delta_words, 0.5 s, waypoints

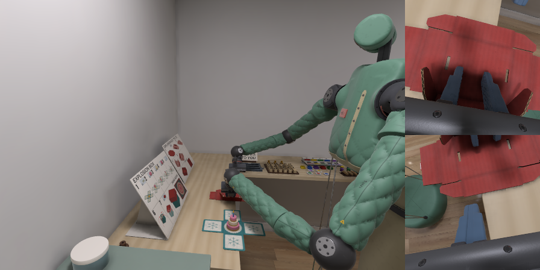R 228 568 1210, -6 82 -57, -99 0 10, 0. L 166 589 1077, 6 82 57, 99 0 -10, 30. Base. Camera 1457, 0 20 98, 100 0 0

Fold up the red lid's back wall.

R left 2 down 40 near 18 tipaway 1 cw 1 open 1 L down 5 tipaway 0
